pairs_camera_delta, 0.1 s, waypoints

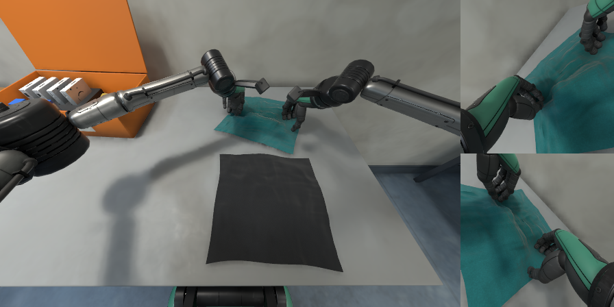R 203 -105 520, 0 59 81, -20 -79 58, 43, tips 15 19 124, 21 78 126, 4 76 126, -13 75 122, -28 76 109. L 20 -146 550, 0 57 82, -34 77 -54, 0, tips 18 -46 122, 25 -58 126, 4 -50 122, -13 -49 122, -28 -51 109. Base. Head 0 38. Camera 369, 0 -60 -80

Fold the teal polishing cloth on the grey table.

R: position x=+0 y=+1 z=+2 rotation rx=-0.5 ry=+0.3 rz=-0.3 grip=+2 thumb thumb_x=+0 thumb_y=-2 thumb_z=+1 index index_x=+0 index_y=-2 index_z=+0 middle middle_x=-1 middle_y=+1 middle_z=+0 ring ring_x=+0 ring_y=+0 ring_z=+0 little little_x=+0 little_y=+0 little_z=+0 | L: position x=+0 y=+0 z=+1 rotation rx=-0.3 ry=-0.2 rz=+0.2 thumb thumb_x=+1 thumb_y=-25 thumb_z=-14 index index_x=-5 index_y=+20 index_z=-9 middle middle_x=+0 middle_y=+3 middle_z=-2 ring ring_x=+0 ring_y=-1 ring_z=+0 little little_x=+0 little_y=+0 little_z=+0 | base forward=+0 left=+0 turn_left=+0.0 | head pan=+0.1 tilt=+0.0
